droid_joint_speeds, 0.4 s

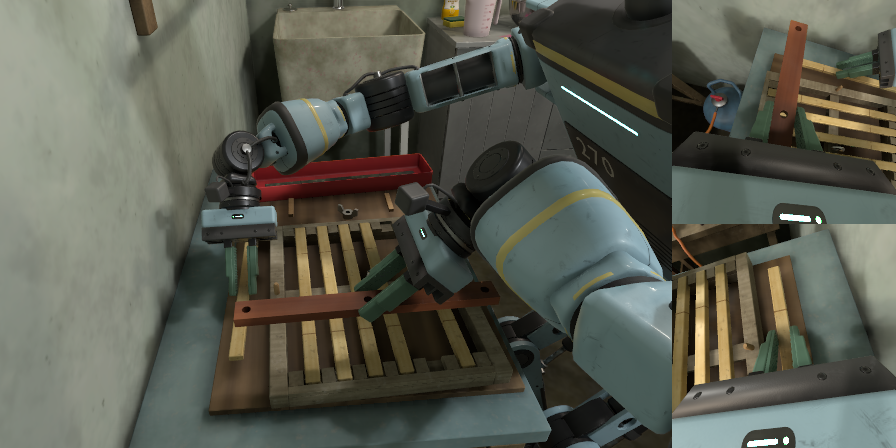R joints 103 13 -71 49 -74 64 -64, 668 -3 55, 2 70 -71, 100 -4 -1, 18. L joints 122 41 -97 136 -141 90 96, 500 139 144, 71 -1 -71, -1 -100 0, 30. Torso joints 316. Base. Camera 583 540 539, -9 -82 -57, -99 12 -1

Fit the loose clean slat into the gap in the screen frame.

[0.03, 0.38, -0.07, 0.98, -0.15, -0.13, 0.69, 1.00, 0.00, 0.00, 0.00, 0.00, 0.00, 0.00, 0.00, 1.00, 0.000, 0.000, 0.000, 0.000]
